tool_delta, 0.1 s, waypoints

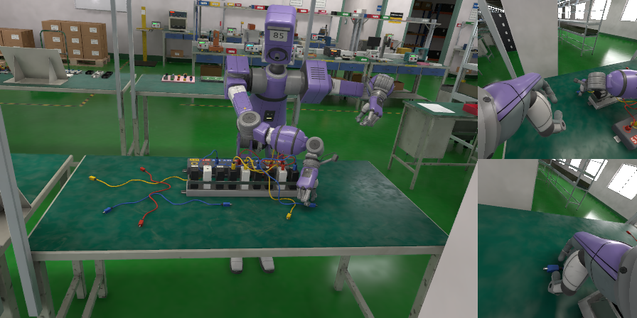R 323 682 1163, 17 98 -11, -54 0 -84, 14, tips 17 26 107, 17 68 108, 6 44 74, -10 40 66. L 533 429 1407, -53 85 -3, -6 -1 100, 9, tips 17 -30 106, 18 -64 108, 7 -44 74, -10 -40 66. Base. Camera 692, 3 40 91, 100 -7 0

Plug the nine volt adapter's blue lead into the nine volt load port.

R501500514500500499499t500500500i500500500m500500500r500500500 L499500501500500500501t500500500i499500501m500500500r500500499 B500500500
